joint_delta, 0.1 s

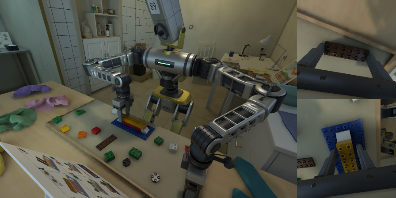R joints 77 35 -85 119 -101 93 -7, 354 -94 52, 0 0 -100, -100 0 0, 45. L joints 87 53 -100 86 -91 78 -49, 490 311 22, 0 0 -100, 99 14 0, 95. Torso joints 313. Base. Camera 802 303 493, -76 -43 -49, -51 86 5

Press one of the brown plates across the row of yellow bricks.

R518502517501526517498540 L517505508511507522504490 B500500500
